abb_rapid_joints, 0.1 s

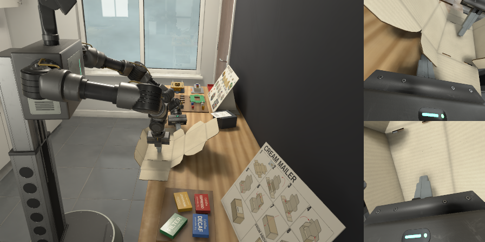R joints 84 9 -121 91 -36 -5 -92, 501 6 17, 6 37 -93, 99 -16 0, 0. L joints 68 31 -111 53 -10 50 -127, 624 179 23, 6 -86 -50, -100 -7 0, 0. Torso joints 791. Base. Camera 448 -1234 746, 12 90 -41, 99 -11 4
T_ROB_R: MoveAbsJ [84.5,9.1,-120.6,90.5,-36.4,-5.3,-91.7], vmax, fine, tool0;
T_ROB_R: g_MoveTo 0.0;
T_ROB_L: MoveAbsJ [68.0,31.0,-110.6,53.2,-9.7,50.2,-127.3], vmax, fine, tool0;
T_ROB_L: g_MoveTo 0.0;
Set_torso [791.4];
Set_base [0.0,0.0,0.0];

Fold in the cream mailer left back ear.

T_ROB_R: MoveAbsJ [83.5,8.7,-121.1,89.2,-36.0,-5.0,-92.5], vmax, fine, tool0;
T_ROB_R: g_MoveTo 0.3;
T_ROB_L: MoveAbsJ [69.8,36.4,-110.4,65.0,-10.4,44.0,-127.2], vmax, fine, tool0;
